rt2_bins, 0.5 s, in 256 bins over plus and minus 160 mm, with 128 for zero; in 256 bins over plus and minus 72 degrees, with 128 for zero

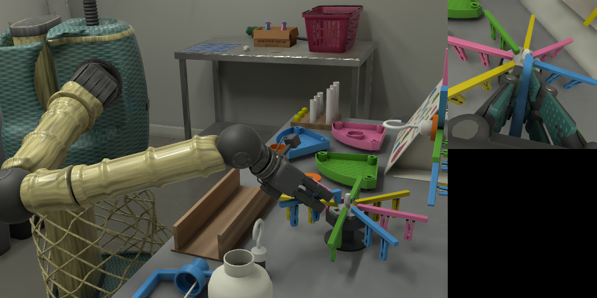R 655 -727 119, 72 26 -65, 34 -94 0, 10. Camera 467 -1692 615, -1 93 -36, 100 -1 -5

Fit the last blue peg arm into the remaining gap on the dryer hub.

0 129 130 128 128 128 128 255
